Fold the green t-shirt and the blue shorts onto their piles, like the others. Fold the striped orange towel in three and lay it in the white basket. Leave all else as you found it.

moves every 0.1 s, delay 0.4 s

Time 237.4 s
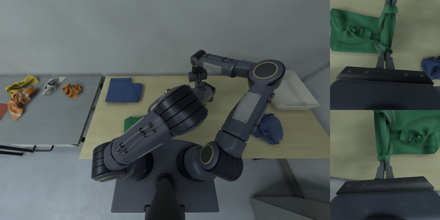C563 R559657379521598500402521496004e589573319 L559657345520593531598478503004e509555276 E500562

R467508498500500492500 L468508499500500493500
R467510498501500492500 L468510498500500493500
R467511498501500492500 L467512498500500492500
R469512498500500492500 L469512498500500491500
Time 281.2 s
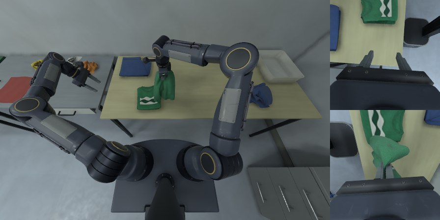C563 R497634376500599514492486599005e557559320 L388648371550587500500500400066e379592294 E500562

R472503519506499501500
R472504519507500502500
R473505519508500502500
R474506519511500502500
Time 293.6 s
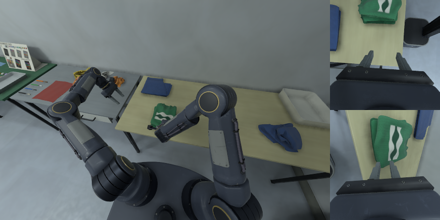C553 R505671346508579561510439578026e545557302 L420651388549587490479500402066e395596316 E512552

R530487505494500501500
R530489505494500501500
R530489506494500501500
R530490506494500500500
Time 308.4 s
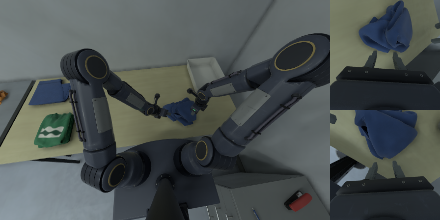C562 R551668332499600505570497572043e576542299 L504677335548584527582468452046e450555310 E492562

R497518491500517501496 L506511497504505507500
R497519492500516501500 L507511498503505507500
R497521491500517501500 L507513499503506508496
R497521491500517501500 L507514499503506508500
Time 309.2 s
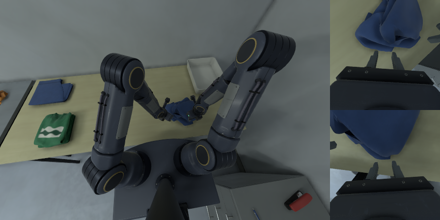C562 R549684325499600505595500531039e553548316 L509686334533590528578492437039e477557305 E492562

L501501499
hold
hold
R499502500 L500502499
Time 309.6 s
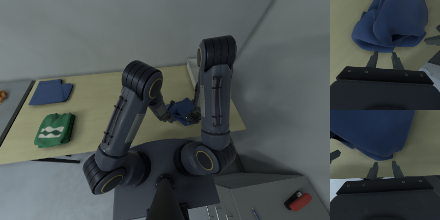C562 R548690323499600505599500515039e536555322 L512690333527591530574500433039e486560302 E492562

R499506500 L501506500
R500510500 L502510501
R500513501 L502512502
R500514501 L502513502
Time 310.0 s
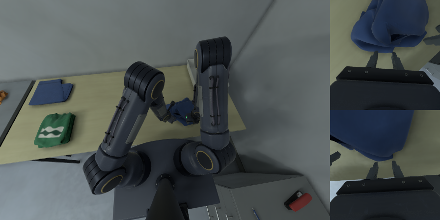C562 R548691323499600505599500514039e535555323 L512691333527591530574500433039e487561302 E492562

R500514501 L502513503
R500513501 L502512502
R500513501e485519508 L502512502
R500512501e486517507 L502510501
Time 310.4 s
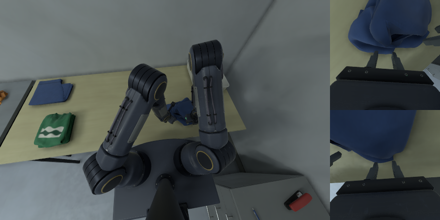C562 R548696324499600505599500514039e530562327 L513695334527591530574500433039e489565304 E492562

R499508500501500500497e492512505 L501508501
R499504499501501500509e498505503 L501503500500500500497
Re499502501 L500501499
hold
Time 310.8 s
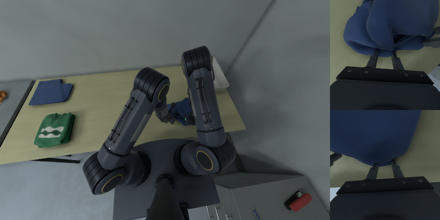C562 R549701325499600505599500514039e525569330 L514701336527591530574500433039e491570306 E492562

hold
hold
hold
R500500499500500499492 L499500499501500500494
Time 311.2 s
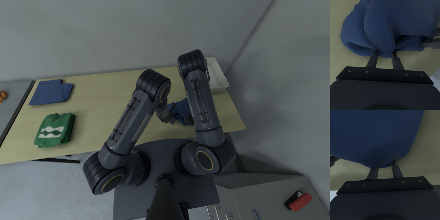C562 R548703325499600506599500513037e524571331 L514702336527591530574500433036e491571307 E492562

hold
R500501499
hold
hold
hold
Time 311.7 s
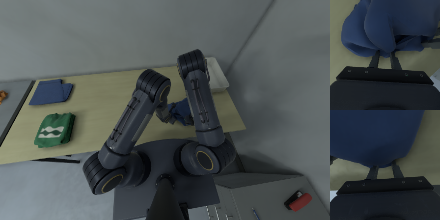C562 R549703325499600506599500513038e524571331 L514702336527591530574500433030e492571307 E492562

R500501499500500500492 L500500500500500500493
hold
L500500499500500500492
hold
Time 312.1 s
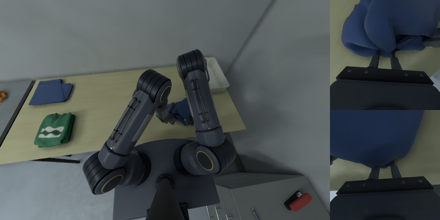C562 R549703325499600506599500513031e524571331 L514702336528591531574500433030e492571307 E492562

hold
hold
R500501499500500500492 L500500500500500500493
hold
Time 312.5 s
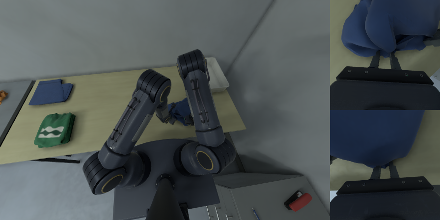C562 R549703325499600506599500513023e524571331 L514702336528591530574500433023e492571307 E492562

hold
hold
hold
hold
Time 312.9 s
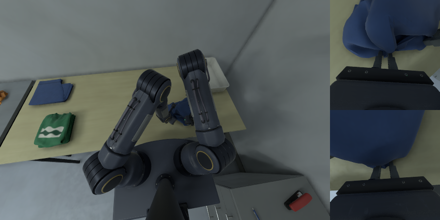C562 R549703325499600506599501513023e525571331 L514702336528591530574500433016e492571307 E492562

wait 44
R500501499500500499493 L499501499500500500493
hold
hold
hold
hold
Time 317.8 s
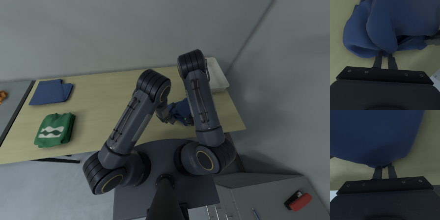C562 R548703325499600506599501513015e524571331 L514702336528591530574500433016e491571307 E492562

hold
R500501499500500500495 L500501499500500501495
hold
hold
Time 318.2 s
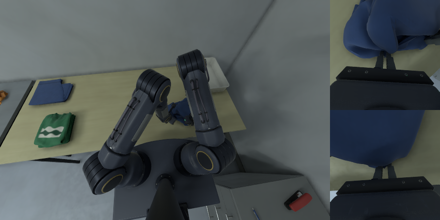C562 R549703325499600506599500513007e524571331 L514702336528591530574500433008e491571307 E492562

hold
hold
hold
R500494500 L498494499
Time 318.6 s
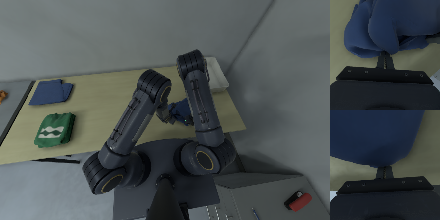C562 R549703325499600506599500513004e524571331 L514702336527591530574500433004e492571307 E492562

R500485501 L497485499499499501500
R498475502 L495475498498498502500
R497467503499500500500 L493467498498497503500
R496466505 L491466498498497503500
R498466508 L490467499498497503500
R498466509 L489467499498497503500
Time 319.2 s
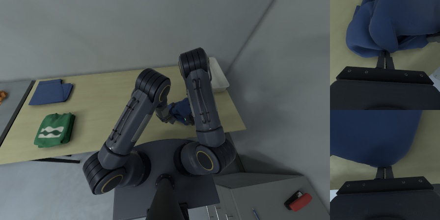C562 R549699325499600506599500513004e530563327 L513698336526592529575500434004e489566304 E492562

R499464509501500500500 L489466499498497503500
R496464508 L488465499499497502500
R495464508500499500500 L487465499499497502500
R494465509501498500500 L487465501499496502500
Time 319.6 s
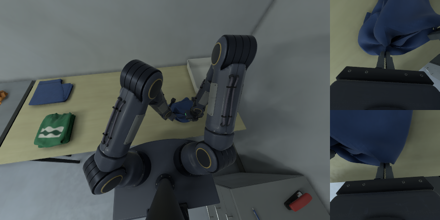C562 R547685329499600505599500513004e563548314 L510684335521594528578501437004e482553298 E492562

R492464510503498500500 L486465502499494502500e476480482
R490465510504498500500 L485466503499494502500e476482483
R488465510504498500500 L484466504499494502500e477484482
R487467511503498500500 L484466505499495501500e479486482
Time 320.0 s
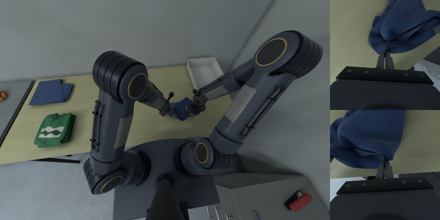C562 R546670333499600506599500514004e573541300 L505670336516595527580503441004e473543290 E492562

R486467511503499500500 L483466506500495501500e479488483
R485467511503499500500 L483467507500495501500
R485467510503498500500 L483468507499495502500
R484467510503498500500 L482467507499495502500
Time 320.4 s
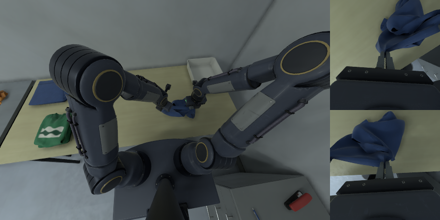C562 R542655337499599511599499517004e574537290 L499655337512596526585504447004e463536282 E492562

R485467510503498500500 L482467507500494502500
R485467511503498500500 L482466507500494501500
R485467511503498500500 L482466507499494502500
R485468511503499500500 L482468507500495502500
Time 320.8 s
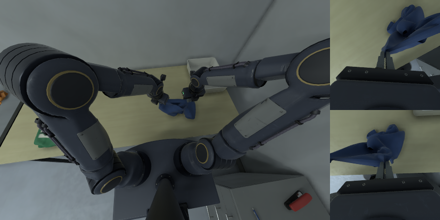C562 R536641342498599515598499519004e574534284 L492642341509596526588505453004e454532276 E492562

R486467511504499500500 L482467508501495502500
R486467511504498499500 L482467508501495502500
R487467511504498499500 L483467508502495501500
R487467512504498499500 L483467508503495501500
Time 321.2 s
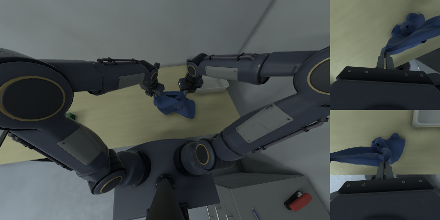C562 R530628347497598519598499522004e573533281 L485628344505597526592506460004e448530270 E492562

R488467512505498499500 L482468508503495502500
R487466512505498499500 L482466509503495502500
R487467512504499499500 L482467510503496502500
R487467512504499499500 L481467510503495502500
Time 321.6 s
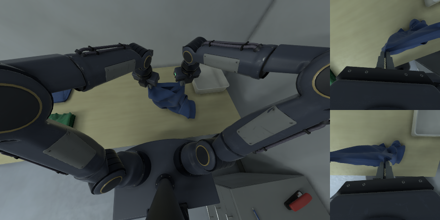C562 R523614352496597524597498524004e572533280 L479614347503596528594507466004e443529266 E492562

R487468512505498499500 L481468510503495502500
R487468512505498499500 L482467510503495501500
R487468513505499499500 L481468511504495502500
R490473511505499499500 L483473509503495502500
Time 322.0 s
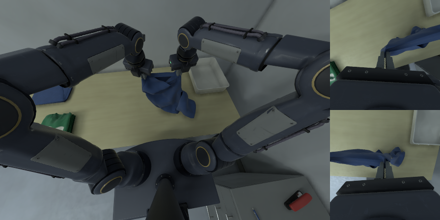C562 R517600357495596529596497526004e570533282 L472600352500595532595510472004e440528263 E492562

R493479509 L487480507502496502500
R498487505502500498500 L492488504
hold
L497499500501499501500
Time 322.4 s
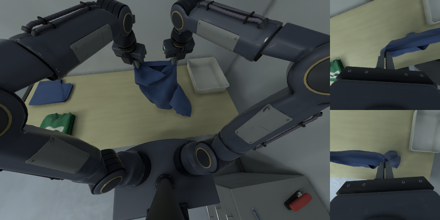C562 R510587362494594535596496529004e568533285 L466587356497593536597511478004e438528262 E492562

hold
hold
E508493
E524480
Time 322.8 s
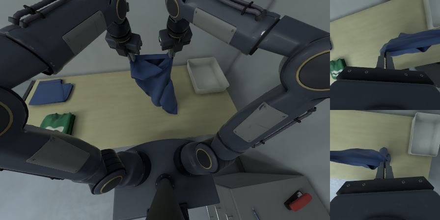C562 R508583363494593536595495530004e567533286 L464583357496593537597512480004e439528262 E492562

E535470
E532473
hold
hold
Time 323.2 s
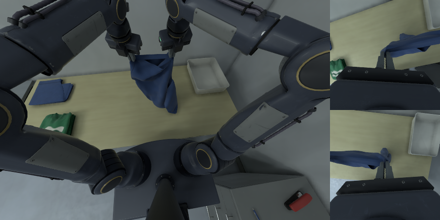C562 R510583363494593537596495529004e567533285 L466583358497593537597512479004e439529263 E493561

hold
hold
hold
hold
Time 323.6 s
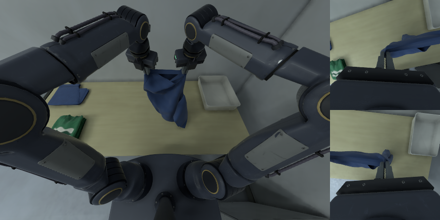C556 R526585359499593537598495517004e573535275 L481585359501593537594512468004e443531268 E500555

hold
hold
hold
hold
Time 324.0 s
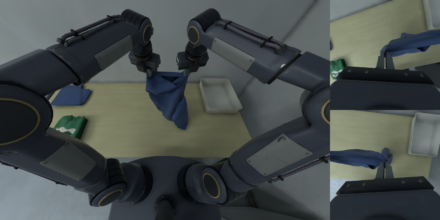C556 R527585359499593537598495516004e574535274 L482585359501593537594512467004e443531269 E500555

hold
hold
hold
hold
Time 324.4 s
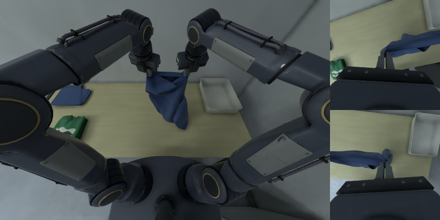C556 R527585359499593537598495516004e574535274 L482585359501593537594512467004e443531269 E500555

hold
hold
hold
hold
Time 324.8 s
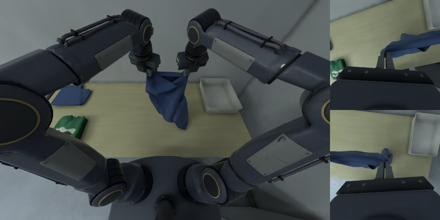C556 R527585359499593537598495516004e574535274 L482585359501593537594512467004e443531269 E500555

hold
hold
hold
hold
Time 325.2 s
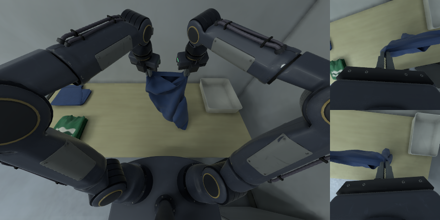C556 R527585359499593537598495516004e574535274 L482585359501593537594512467004e443531269 E500555

hold
hold
hold
hold
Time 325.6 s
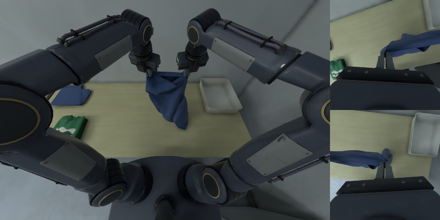C556 R527585359499593537598495516004e574535274 L482585359501593537594512467004e443531269 E500555

hold
hold
hold
hold
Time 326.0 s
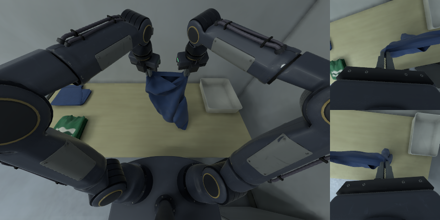C556 R527585359499593537598495516004e574535274 L482585359501593537594512467004e443531269 E500555

hold
hold
hold
hold
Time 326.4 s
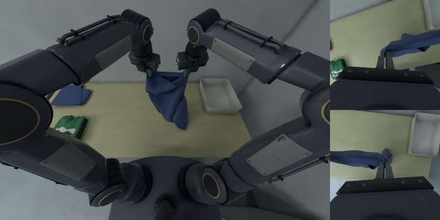C556 R527585359499593537598495516004e574535274 L482585359501593537594512467004e443531269 E500555

hold
hold
hold
hold
hold
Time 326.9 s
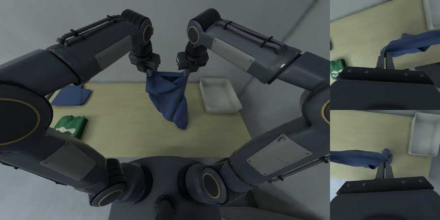C556 R527585359499593537598495516004e574535274 L482585359501593537594512467004e443531269 E500555

hold
hold
hold
hold
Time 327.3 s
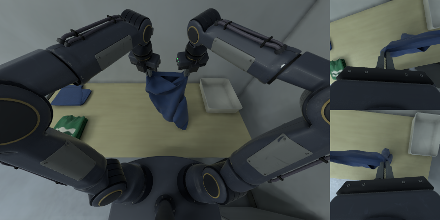C556 R527585359499593537598495516004e574535274 L482585359501593537594512467004e443531269 E500555

hold
hold
R498500500
R493500500
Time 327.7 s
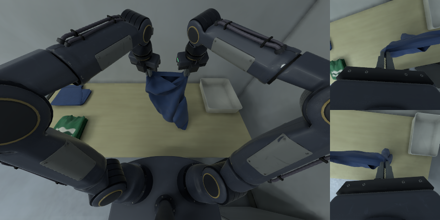C556 R527585359499593537598495516004e574535274 L482585359501593537594512467004e443531269 E500555

R494500500
hold
R501499499501500500500
R501499499
hold
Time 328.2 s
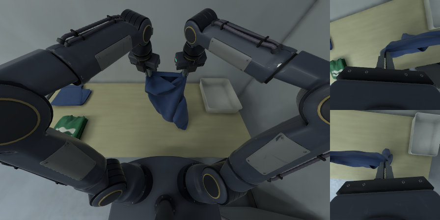C556 R524585359500593537599494516004e573535276 L481585360501593537594512468004e443531269 E500555

hold
hold
hold
hold
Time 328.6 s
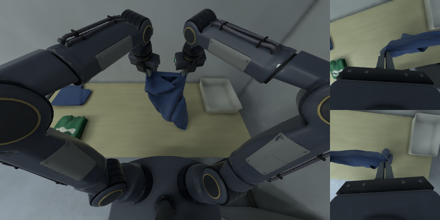C556 R524585359500593537599494516004e573535276 L481585360500593538594513468004e443531269 E500555

hold
hold
hold
R500499499500500500540
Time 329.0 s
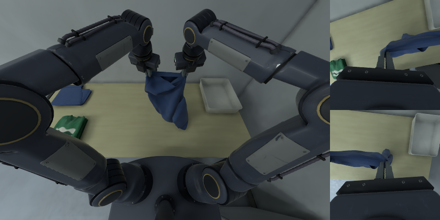C556 R524585359500593537599494516004e573535276 L481585360500593538594513468004e443531269 E500555

R500499499500500500540
R500499499500500499540
R500499498501500499540
R499499498500500500536
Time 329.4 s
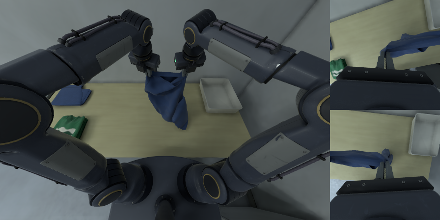C556 R524585359500593537599494516004e573535276 L481585360500593538594513468004e443531269 E500555

hold
hold
R500500499
hold
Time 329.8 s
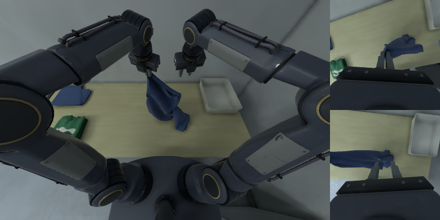C556 R524585359500593538599493516044e573535276 L481585360500593537594513468004e443531269 E500555

hold
hold
hold
hold
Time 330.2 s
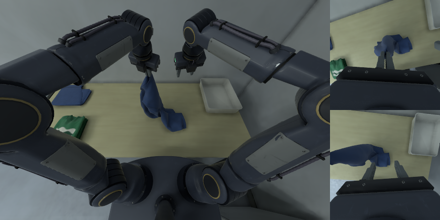C556 R524585359500593537599494516054e573535276 L481585360500593537594513468004e443531269 E500555

hold
hold
hold
R507499497500499502503 L499494498500499498500
